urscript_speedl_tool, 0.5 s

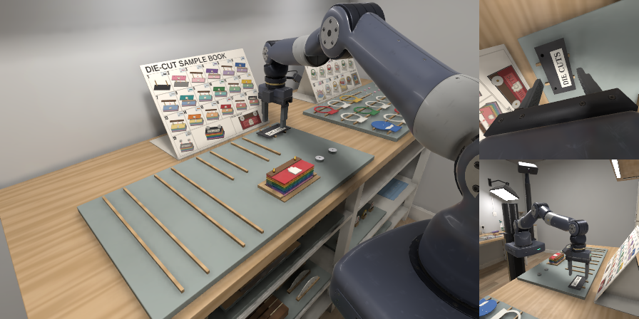R 109 367 905, 0 100 0, 68 0 -73, 70. Base. Camera 428, -1 50 87, 100 2 0

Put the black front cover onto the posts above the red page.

speedl(in_tool([0.005, -0.003, 0.047, -0.01, 0.00, 0.02]), a=5)
rq_move(94)
set_base([0.000, 0.000, 0.000])
